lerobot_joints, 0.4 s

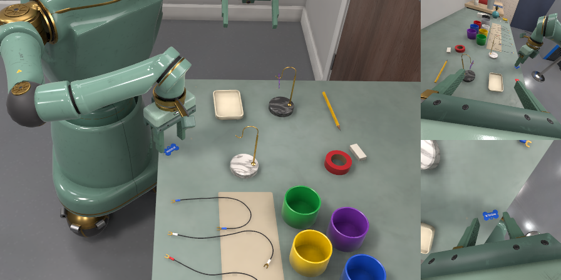R joints 115 29 -80 92 140 -128 -72, 581 -127 35, 0 0 -100, 3 -100 0, 52. L joints 83 69 -26 140 107 -78 -128, 503 187 181, 67 -58 -46, -65 -76 0, 110. Torso joints 126. Camera 1240 -631 919, -50 47 -73, 66 75 4
{"right_j1.pos": 115.1, "right_j2.pos": 28.8, "right_j3.pos": -79.8, "right_j4.pos": 91.7, "right_j5.pos": 140.4, "right_j6.pos": -128.1, "right_j7.pos": -72.0, "right_grip.pos": 48, "left_j1.pos": 83.5, "left_j2.pos": 69.4, "left_j3.pos": -26.2, "left_j4.pos": 140.1, "left_j5.pos": 106.5, "left_j6.pos": -77.9, "left_j7.pos": -128.5, "left_grip.pos": 100, "t1.pos": 126.4}

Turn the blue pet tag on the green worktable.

{"right_j1.pos": 112.5, "right_j2.pos": 28.9, "right_j3.pos": -79.5, "right_j4.pos": 92.6, "right_j5.pos": 137.4, "right_j6.pos": -126.7, "right_j7.pos": -72.5, "right_grip.pos": 43, "left_j1.pos": 83.5, "left_j2.pos": 69.4, "left_j3.pos": -26.2, "left_j4.pos": 140.2, "left_j5.pos": 106.5, "left_j6.pos": -77.9, "left_j7.pos": -128.4, "left_grip.pos": 100, "t1.pos": 126.4}
